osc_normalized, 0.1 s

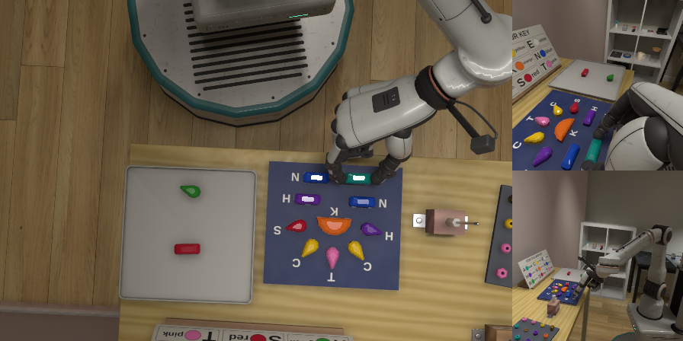R 547 132 49, 52 -9 -85, -18 -98 0, 22, tips 21 36 177, 21 96 178, 9 64 89, -15 61 80, -31 59 73. Base. Camera 579 -42 1011, -7 1 -100, 15 99 0

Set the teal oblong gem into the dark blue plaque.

[0.002, 0.000, -0.011, 0.000, 0.000, 0.000, 0.90, 0.000, 0.000, 0.000, 0.000, 0.000, 0.000, 0.000, 0.000, 0.000, 0.000, 0.000, 0.000, 0.000, 0.000, 0.000, 0.000, 0.000, 0.000]
